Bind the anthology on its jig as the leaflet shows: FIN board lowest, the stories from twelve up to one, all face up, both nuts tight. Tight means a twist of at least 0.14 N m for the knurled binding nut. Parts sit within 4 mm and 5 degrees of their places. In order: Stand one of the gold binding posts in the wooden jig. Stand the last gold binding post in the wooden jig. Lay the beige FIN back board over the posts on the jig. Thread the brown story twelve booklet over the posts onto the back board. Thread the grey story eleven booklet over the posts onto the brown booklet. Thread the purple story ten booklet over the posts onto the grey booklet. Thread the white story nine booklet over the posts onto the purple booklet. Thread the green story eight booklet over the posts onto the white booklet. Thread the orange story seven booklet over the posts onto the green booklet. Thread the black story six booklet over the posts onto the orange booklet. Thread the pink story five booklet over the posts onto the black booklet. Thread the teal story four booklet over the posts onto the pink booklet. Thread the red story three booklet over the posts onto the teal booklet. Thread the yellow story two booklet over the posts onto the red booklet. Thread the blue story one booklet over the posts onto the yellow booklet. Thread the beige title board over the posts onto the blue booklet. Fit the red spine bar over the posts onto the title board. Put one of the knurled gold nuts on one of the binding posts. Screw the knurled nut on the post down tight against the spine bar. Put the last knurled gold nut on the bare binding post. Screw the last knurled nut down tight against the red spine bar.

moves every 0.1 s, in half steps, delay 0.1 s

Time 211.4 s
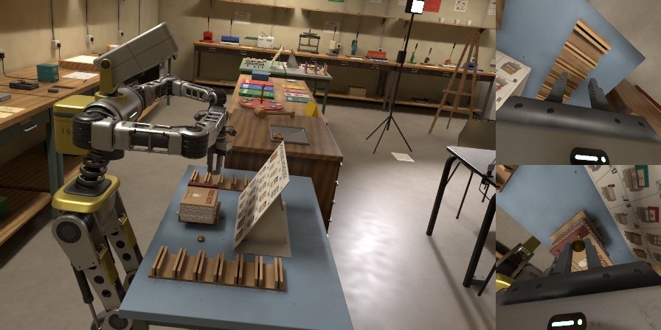C520 R485649613500600500589500455024e472598543 L479648680500600500467500594040e422594724

R500526498
R500534498
R500532498
R498524498
R500516500
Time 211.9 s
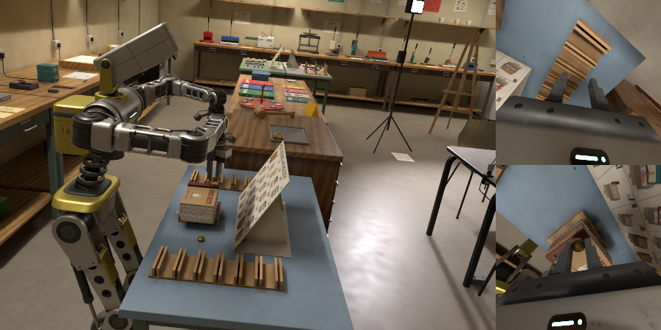C520 R485656613500600500589500455024e472602542 L480648680500600500467500594040e422594724

R500510500
R500506500
R500506500
hold
hold
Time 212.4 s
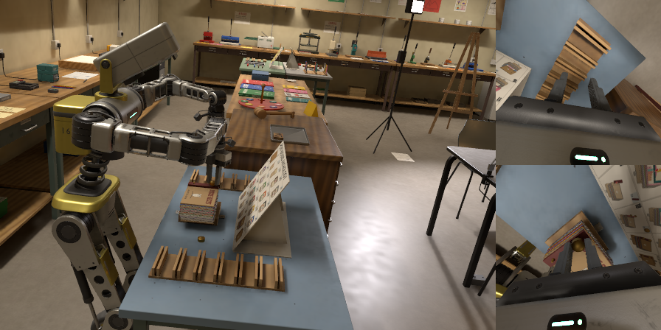C520 R485659613500600500589500455024e472603542 L479648680500600500467500594040e422594724

hold
R500502500500550500500
R500502500500598500500
R500502500500614500500
R500502500500616500500
R500502500500616500500
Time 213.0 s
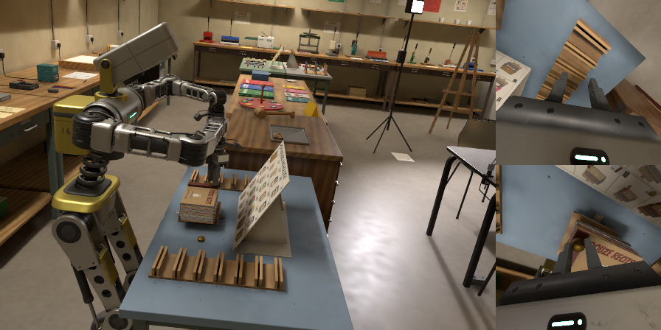C520 R485659613500600500550500413024e472604542 L479648680500600500467500594040e422594724

R500502500498616500500
R500502500498616500500
R500502498500616500500e498516502
R500502498500616500500
R500502498500616500500
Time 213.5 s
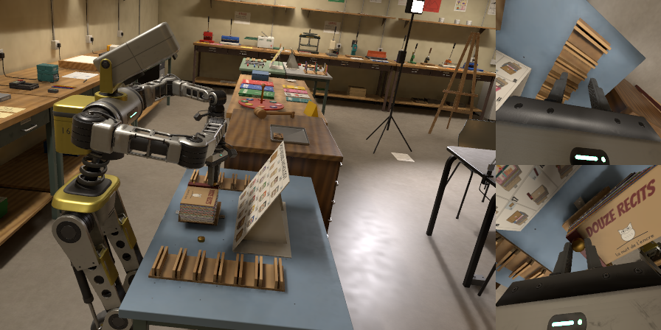C520 R485659613500600500445500417024e472606542 L480648680500600500467500594040e422593724

R500502500498616500500
R500502500498616500500
R500502500500616500500
R500502498500614500500
R500502498500614500500
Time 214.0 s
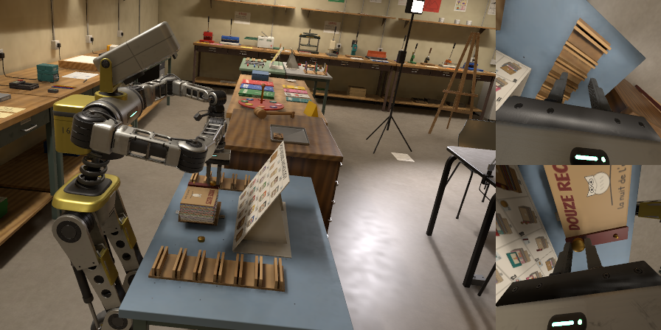C520 R485659613500600500401500512024e471609542 L479648680500600500467500594040e422593724

R500502500500616500500e496520504
R502502500500616500500
R502502498500616500500
R500502498500616500500
R500502498498616500500
